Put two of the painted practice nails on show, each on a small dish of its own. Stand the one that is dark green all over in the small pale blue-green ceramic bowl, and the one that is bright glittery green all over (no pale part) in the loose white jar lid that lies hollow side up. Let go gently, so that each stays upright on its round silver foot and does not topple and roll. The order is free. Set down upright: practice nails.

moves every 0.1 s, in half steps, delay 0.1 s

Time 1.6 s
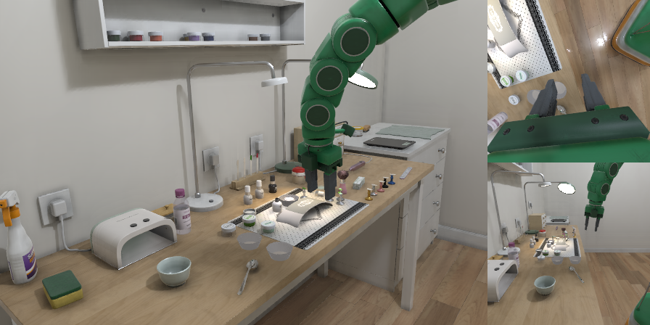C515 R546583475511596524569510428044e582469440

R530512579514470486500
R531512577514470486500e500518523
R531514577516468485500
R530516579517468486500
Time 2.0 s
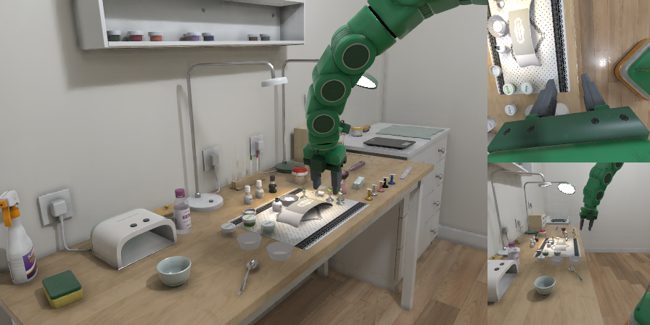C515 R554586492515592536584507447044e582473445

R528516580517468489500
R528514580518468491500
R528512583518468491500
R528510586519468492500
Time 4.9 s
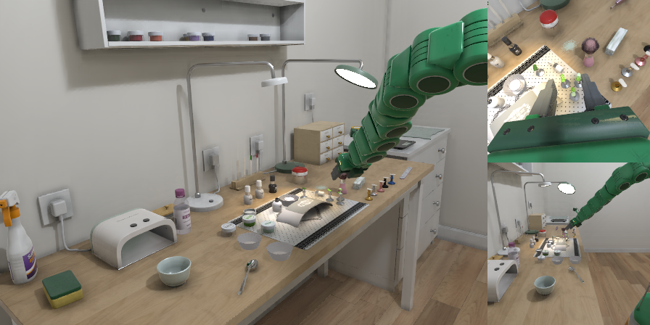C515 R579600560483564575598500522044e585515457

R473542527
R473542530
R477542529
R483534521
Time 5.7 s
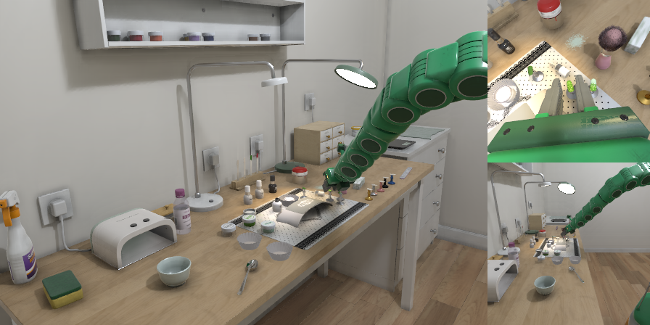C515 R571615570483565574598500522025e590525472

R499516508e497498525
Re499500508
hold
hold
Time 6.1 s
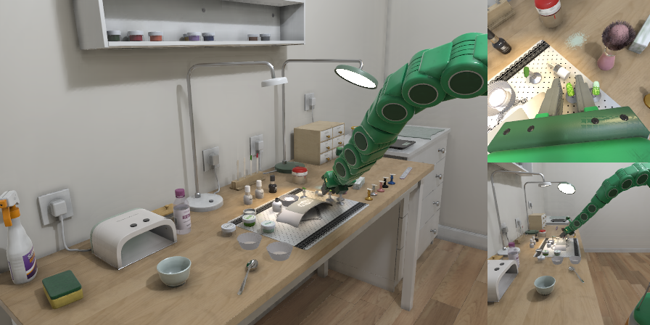C515 R571618571484564575598500521025e589525475

R503498500500500500483e500496503
Re499494506
R503500500
hold
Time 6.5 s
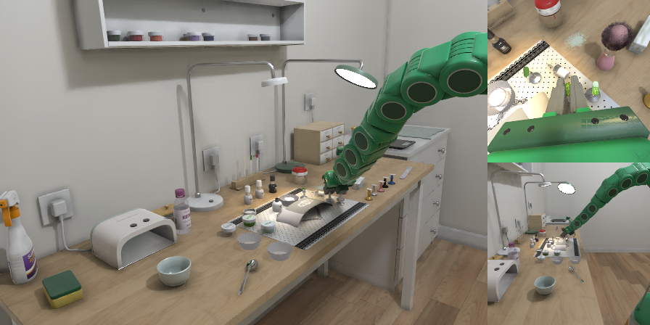C515 R571618571484564575598500521010e589524476

hold
R500496500
R499484498e496482501
R496468498500498500500e493470498
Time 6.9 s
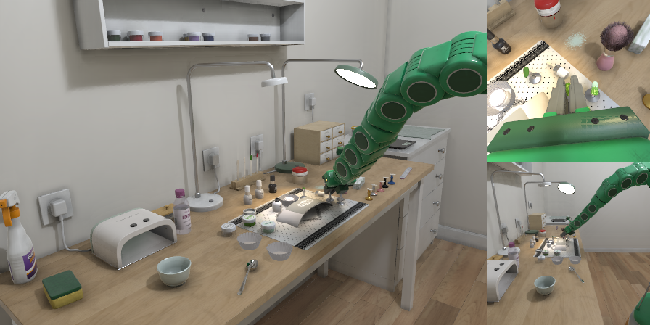C515 R571616571483564575598500521010e589523476

R488448494500496500500
R478432489500492500500
R457432478502484499500e491432489
R434444469502478499500e490444485
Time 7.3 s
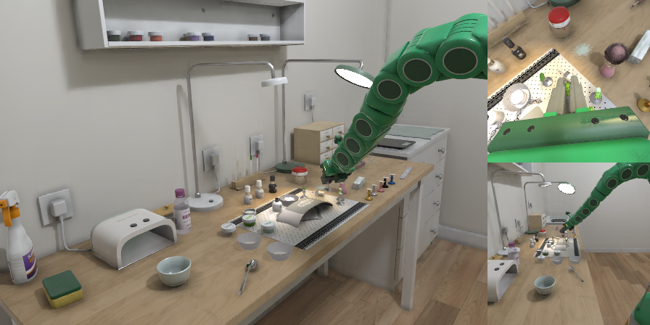C515 R565604569477564574596500529010e587510475

R420470461499474498500e486466486
R412492455499472498500e485484494
R410502455500470500500
R407506454500468500500
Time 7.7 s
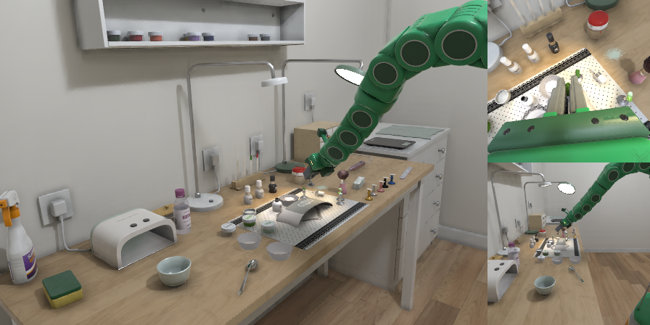C515 R546600560463564567588500548010e584505473

R407506454500468500500
R411506456500472500500
R422504460498476501500
R434502466498482501500
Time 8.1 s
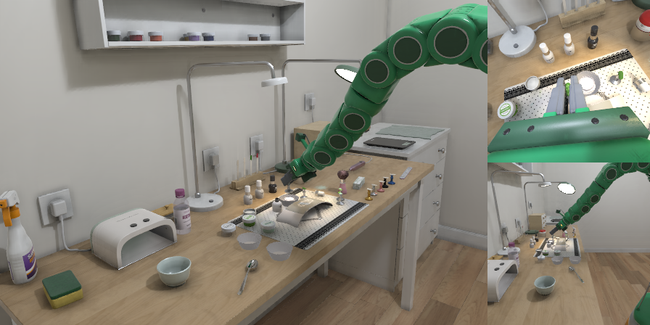C515 R527602551450564558576500565010e580505474

R452502475500488500500
R468502482500492500500
R482500491
hold
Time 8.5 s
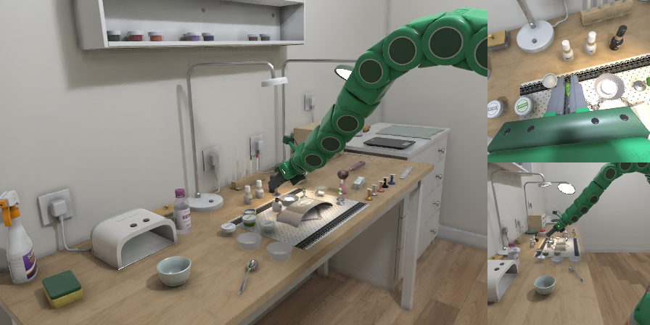C515 R519602547447565555572500570010e577506473

hold
hold
R483500501
R463502502
R442504501
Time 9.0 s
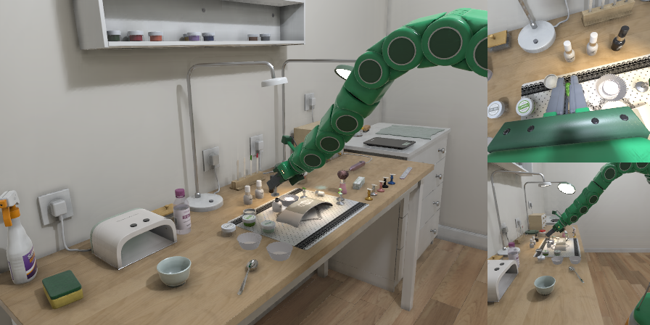C515 R516602547447565555572500570010e575507473

R429508501
R426518500
R433526503
R456536499
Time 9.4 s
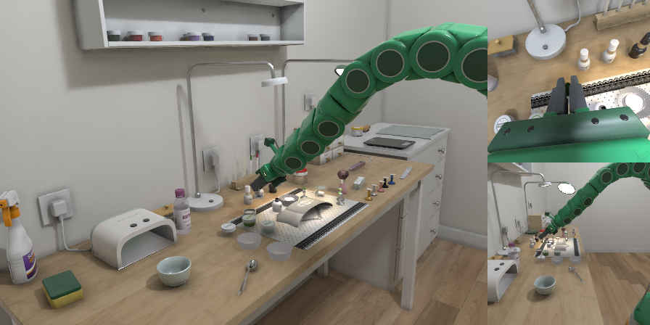C515 R501605548447565554572500570010e567515474

R477536500
R493532501
R499524498e504528502
R503516497
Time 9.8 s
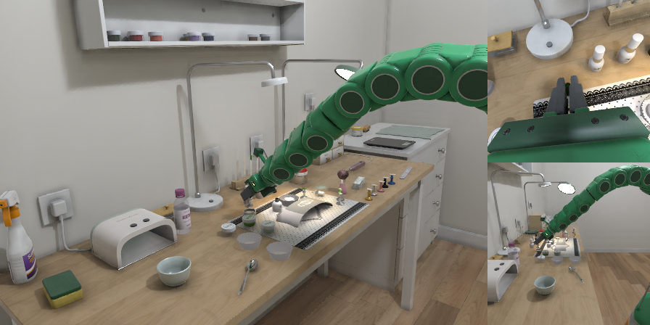C515 R497613548447565555572500570010e566524474

hold
R500502500501498502500
R500500500
hold
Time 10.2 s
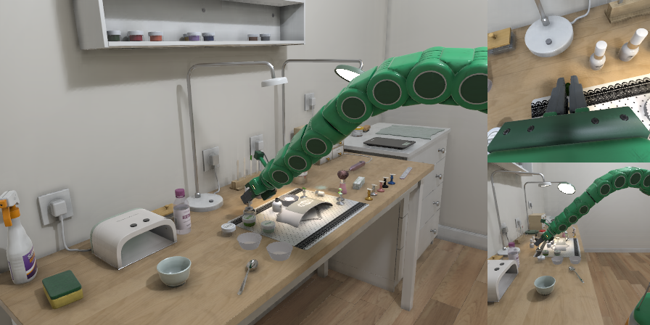C515 R497614548446564555571500570010e566525474

R503502500
R506504501
R503506500
R500506500
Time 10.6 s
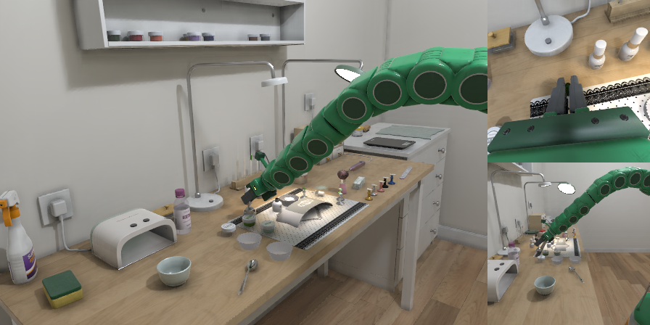C515 R498615548446564555571500570010e567525474

R501508502
R499508498
R500508500
R499506498500500500500
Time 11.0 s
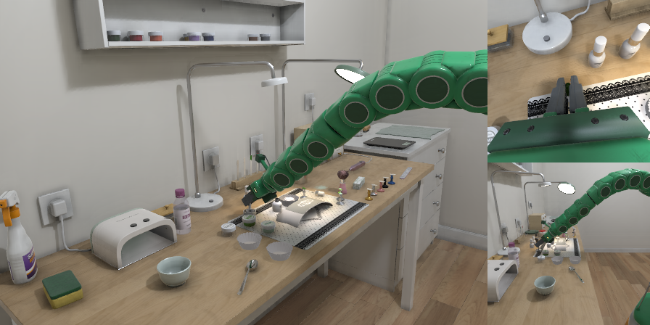C515 R498617548446564555571500570010e568528474

R499504498
R499504498
R500504500
R500500500
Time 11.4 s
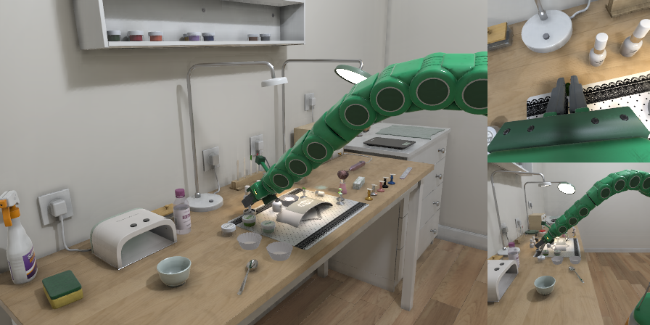C515 R498618548446564555571500570010e568528475

hold
hold
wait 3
R500500500500500500540
hold
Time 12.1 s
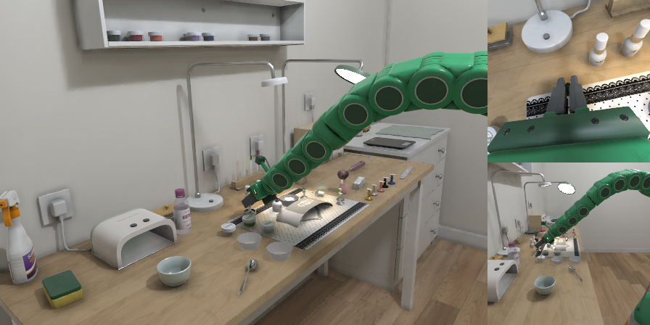C515 R498618548446564555571500570010e567528475

hold
hold
hold
hold
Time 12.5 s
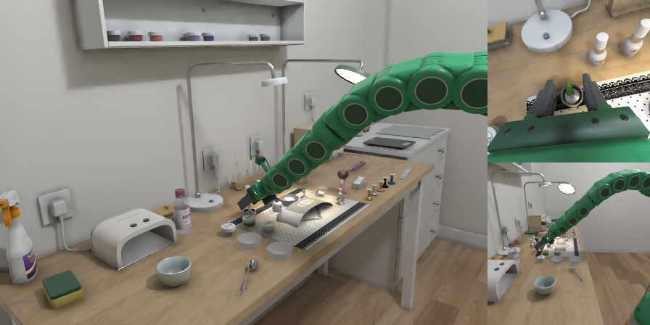C515 R498618548446564555571500570050e567528475

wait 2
R501482502500500500490e496482498
R504462505e490458498
R518446509499502498500e497438500
R534442514497506497500
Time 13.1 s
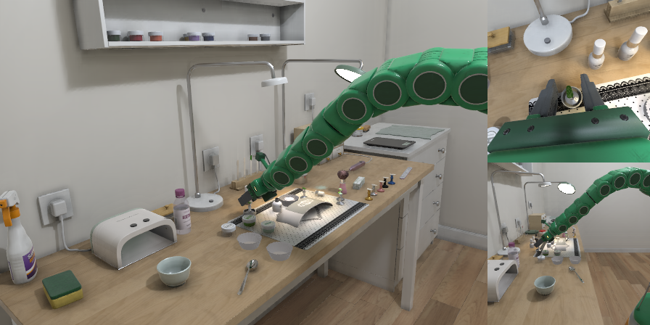C515 R498612548446564555571500570040e567520475

R561450528497510497500
R586468536497512497500
R596484543496514495500
R599496544496514495500
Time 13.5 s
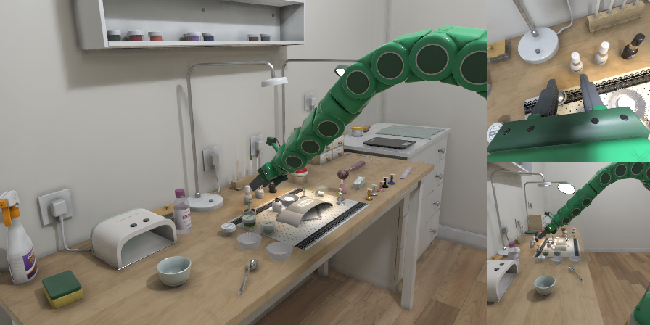C515 R513603554450565557576501565040e575509478

R602502544496516495500
R600504545496516495500
R597504548496516495500
R593510549495516497500
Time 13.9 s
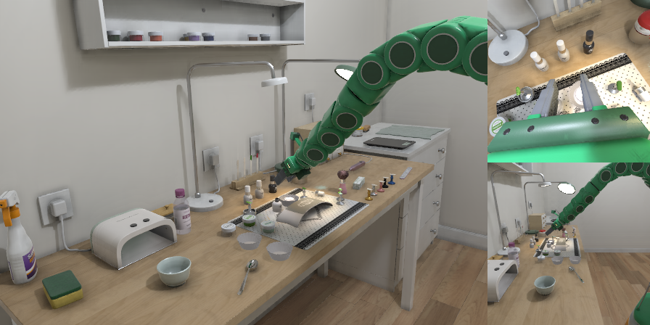C515 R534603564459568560583500556040e585507484

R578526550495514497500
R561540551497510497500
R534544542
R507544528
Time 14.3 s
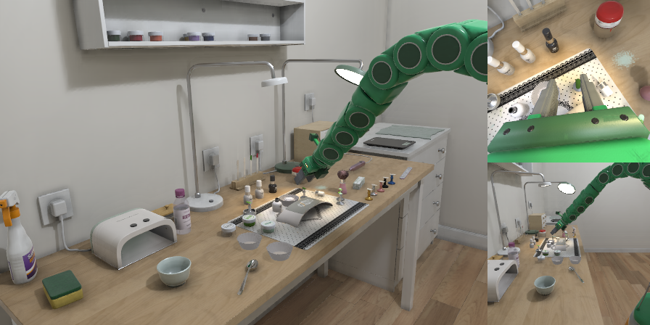C515 R550610574465571561587500549040e593512493

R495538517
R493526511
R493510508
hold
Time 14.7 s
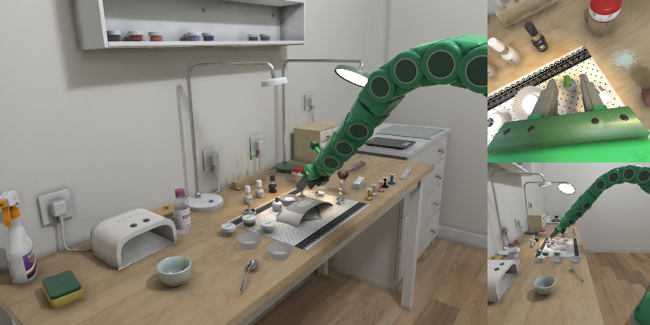C515 R549617578466571561587500549040e592519496

hold
hold
R491500520501504502500
R482498538503508500500
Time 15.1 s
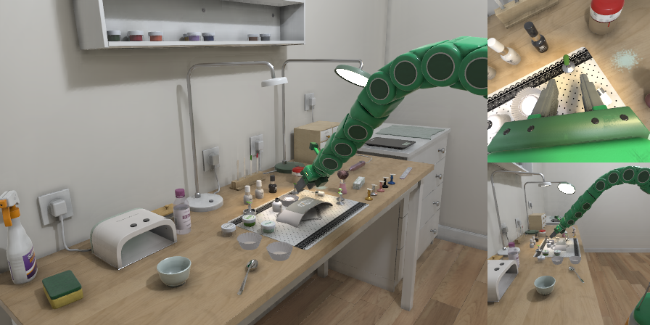C515 R548617580466570562588500548040e592520497

R477500542504510502500
R477500539503510503500
R481498531503506503500
R486496524503504500500
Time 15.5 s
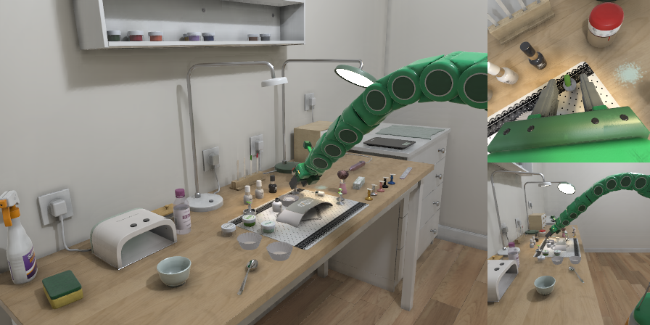C515 R544616589469569566591500542040e591527499

R494500512
R498500504501500502500
hold
hold
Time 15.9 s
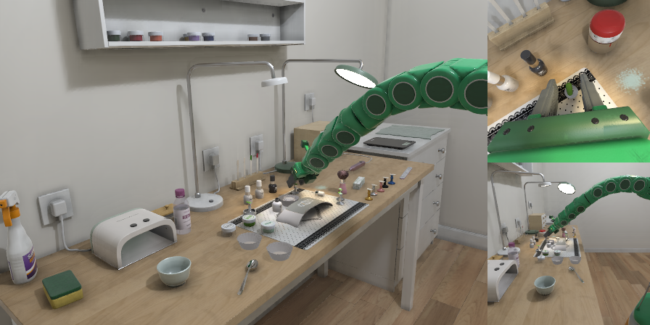C515 R543617590470568566591500542040e591528500

R500500500500500500469
hold
hold
R500498500
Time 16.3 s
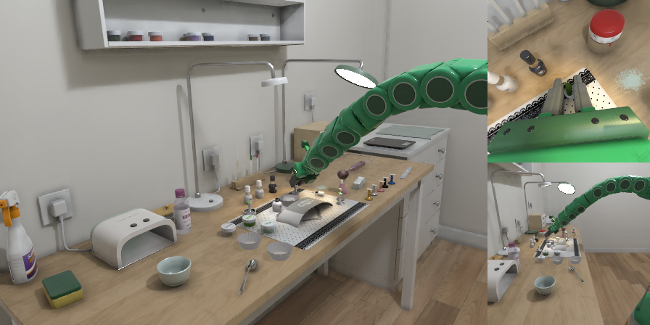C515 R543617590470568566591500542010e591529500

R500498500500500500497
hold
R500496500
R499480498
R495462494e496468488
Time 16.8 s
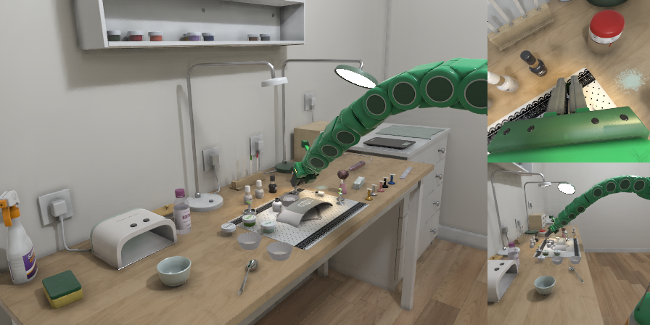C515 R543616590470568566591500542009e591527500

R489446483500498500500e489452480
R488436476500496500500
R476436458500492500500
R460448434500488500500
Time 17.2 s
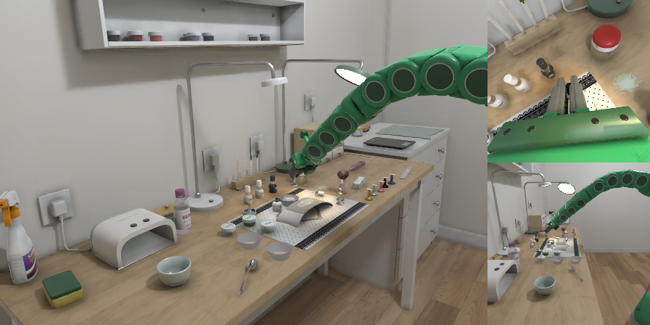C515 R541604586468568566590500544009e588514495

R450470415499486498500
R443484407499486498500
R442500403499484498500
R440500402499482498500
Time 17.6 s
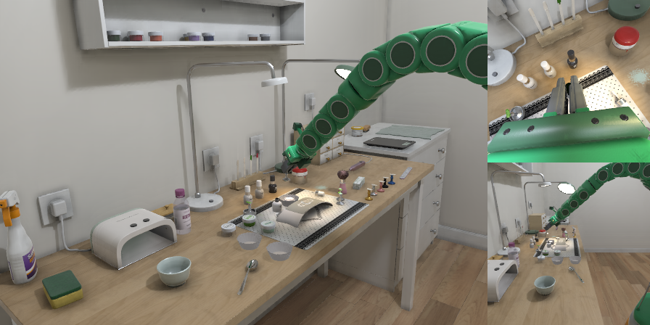C515 R530598568461568562585500553009e581505483

R441500401499482498500
R441502398499480498500
R441500401499480498500
R441504401497480500500e470488447
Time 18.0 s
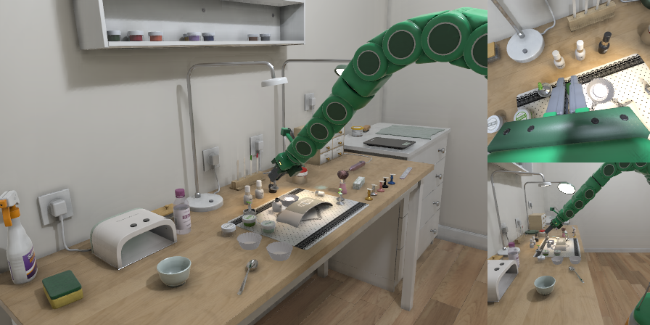C515 R517597547453568557577499564009e575501471

R443504400497480500500e471490449
R443500400500478500500e475488453
R441498401500478500500e476488455
R441500398497478500500
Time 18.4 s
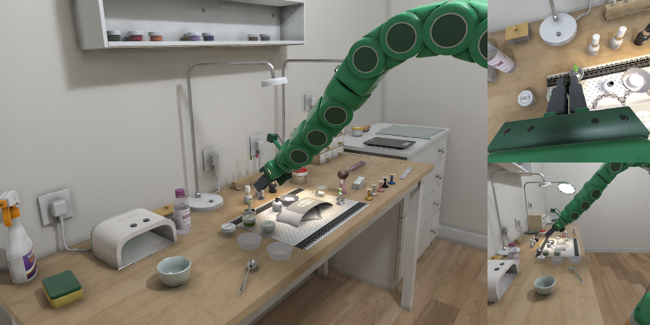C515 R505597527445568549567499575009e568499459

R444502399497478500500
R444504399499480498500
R443502400500480500500
R443500400498480501500
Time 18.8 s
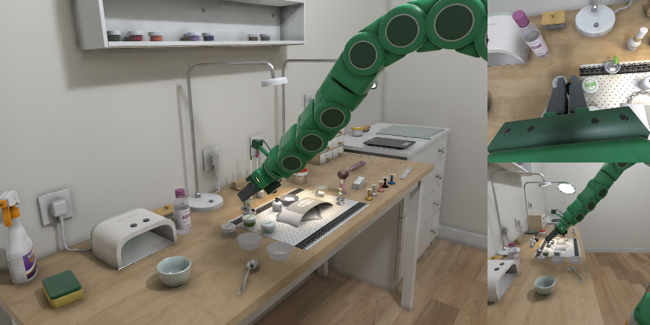C515 R492598505439568541555499584009e562498447

R443500400498480501500
R443500400500480500500
R443500400499482498500e473498457
R444500401497484500500e475498459
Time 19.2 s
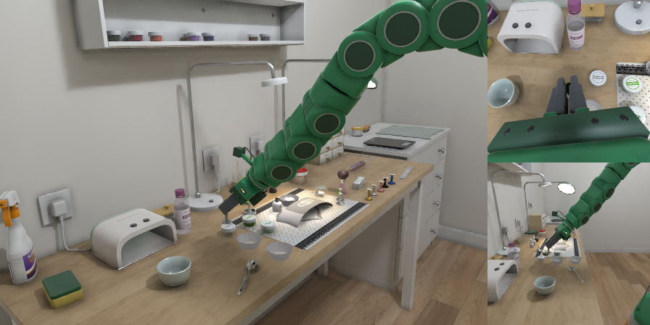C515 R481598487434568533544499590009e557498438

R448500406498486501500e472502453
R454500417500488500500
R462500430500490500500
R473498450
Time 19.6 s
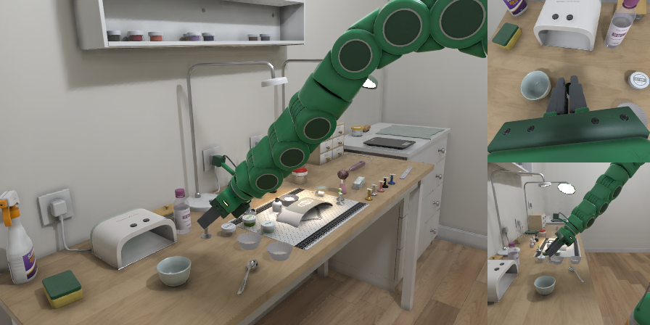C515 R470598467432569525535500594009e551498428

R486500473500496500500
R494500489
hold
R500500500498500501500
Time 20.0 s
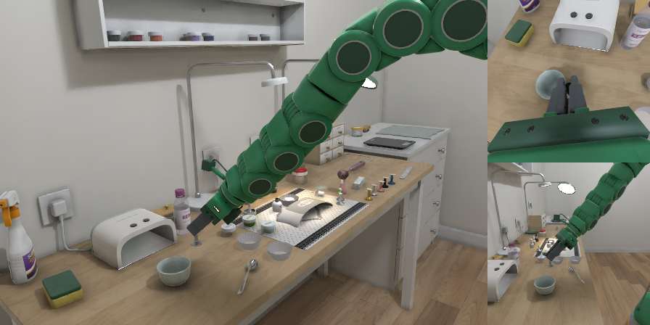C515 R466598460431568523531500595009e549498423

hold
R491500492
R472500479
R456512464
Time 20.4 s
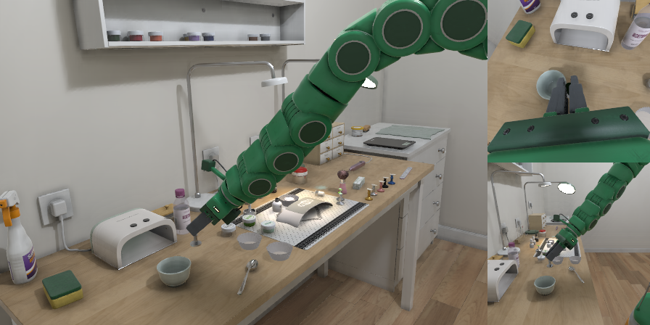C515 R464598458431568523531500595009e547499422

R444530453
R451544458
R473554476
R495556494
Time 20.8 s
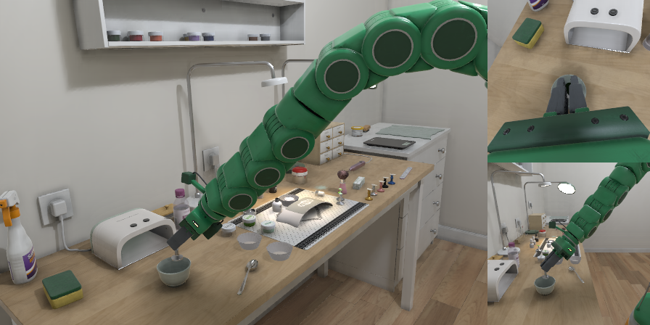C515 R453605450431569523532500595009e539509415

R500544500
R501524502
R500508500
R500500500
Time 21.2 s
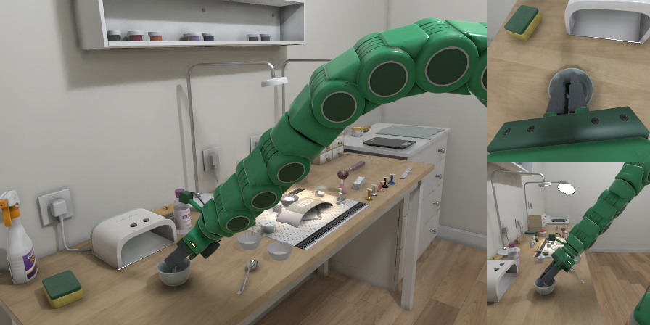C515 R453613450431568523532500595009e538515414

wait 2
R501500502
R501504502
R501506502
R500506500
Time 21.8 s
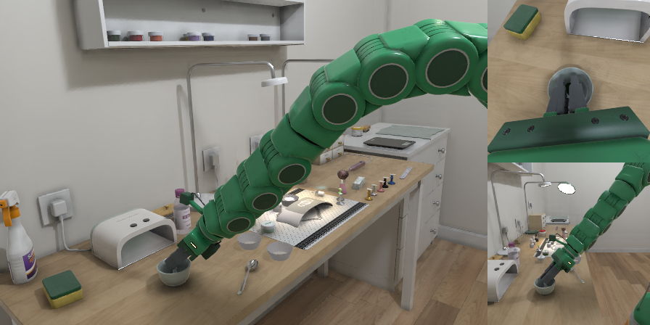C515 R453614450431568523532500595009e538516414

R500504500
R500504500
R500506500
R500506500
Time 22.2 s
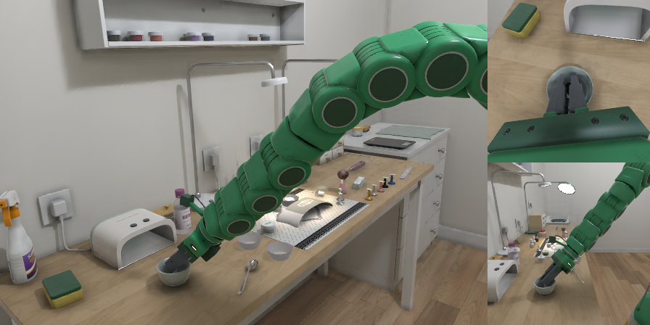C515 R453615450431568523532500595009e538517414

R500500500
hold
hold
hold
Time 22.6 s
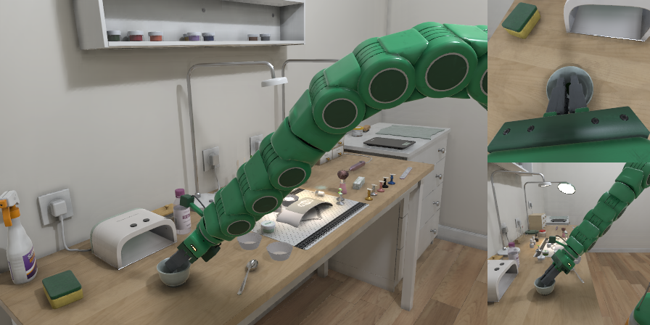C515 R453615450431568523532500595009e538517414

hold
hold
R500500500500500500513
hold
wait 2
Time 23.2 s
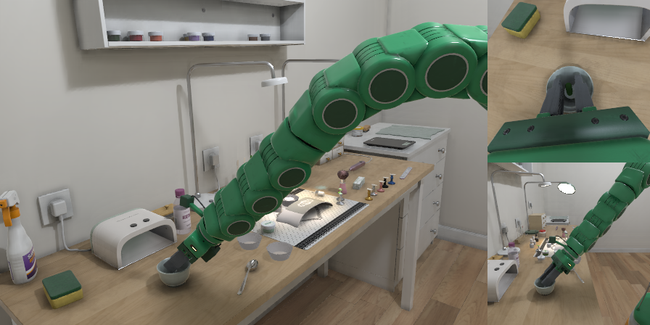C515 R453615450431568523532500595022e538517414

R502494499
R504478499
R509460498
R519442495
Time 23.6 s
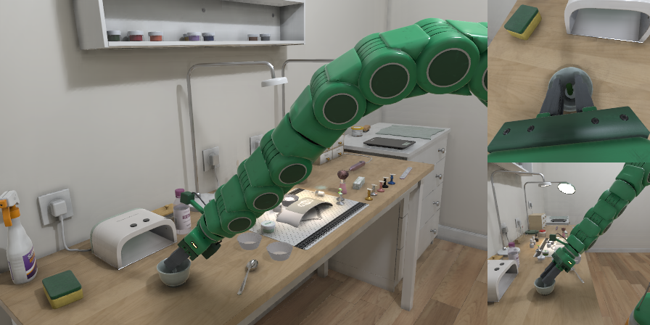C515 R454611450430568523531500595022e539513413

R534434491
R550444486
R555456482
R547472485
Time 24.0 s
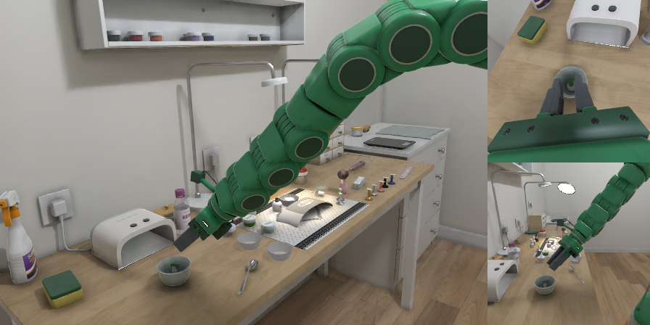C515 R464598447430568523532500595022e546500408

R527484489
R513494494
hold
hold
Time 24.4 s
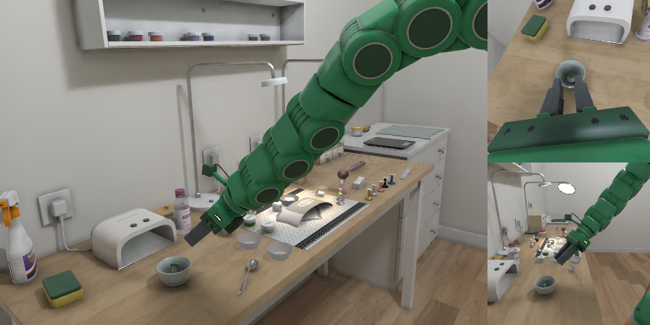C515 R468596445430568523532500595022e549497406

hold
hold
hold
hold
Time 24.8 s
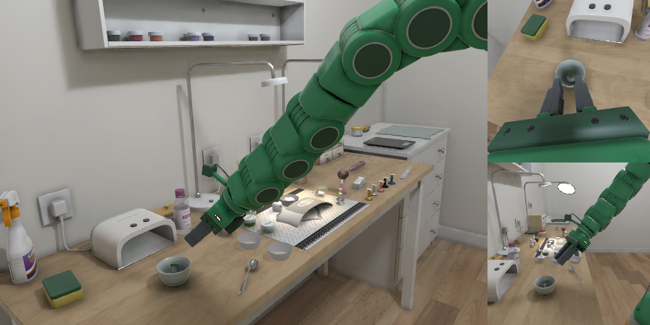C515 R468596446431568523532500595022e549497406

hold
hold
hold
hold
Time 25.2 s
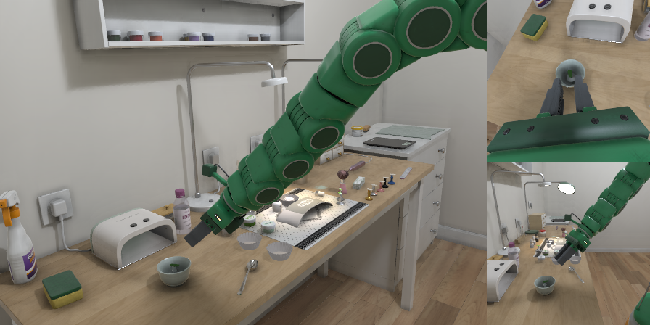C515 R468596446431568523532500595022e549497406

done
